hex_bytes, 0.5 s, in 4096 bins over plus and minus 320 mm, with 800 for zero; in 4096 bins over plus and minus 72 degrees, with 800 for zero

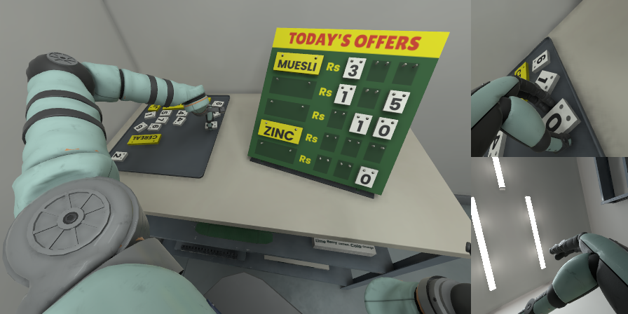R 223 167 13, -25 -89 39, 73 -44 -52, 81, tips 13 -10 103, 18 89 104, 3 90 105. L -147 464 586, 0 100 0, 7 0 -100, 44, tips 13 -12 105, 18 -68 105, 3 -69 105. Base. Head 39 42. Camera 483, -8 75 65, 99 10 0

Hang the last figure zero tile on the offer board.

8008008008008008000008008008008008008008008008007FF80280C8008008007008037EF800800813800800810800800800800800800
